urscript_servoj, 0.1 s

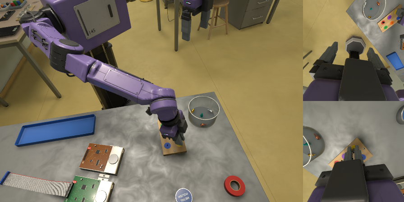R joints 93 7 56 39 -45 -65 24, 715 -121 48, 26 10 -96, 36 -93 0, 11. L joints 150 -4 14 74 23 -90 41, 562 137 317, 0 0 -100, 0 -100 0, 94. Torso joints 730. Camera 899 -361 643, -51 39 -76, 69 72 -10
servoj([1.6146, 0.1270, 0.9687, 0.6788, -0.7818, -1.1367, 0.4113]) # right
rq_move(226) # right
servoj([2.6117, -0.0697, 0.2388, 1.2908, 0.4007, -1.5722, 0.7214]) # left
rq_move(0) # left
set_torso([0.730])

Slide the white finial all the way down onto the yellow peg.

servoj([1.6077, 0.1233, 0.9684, 0.6704, -0.7817, -1.1338, 0.4066]) # right
rq_move(255) # right
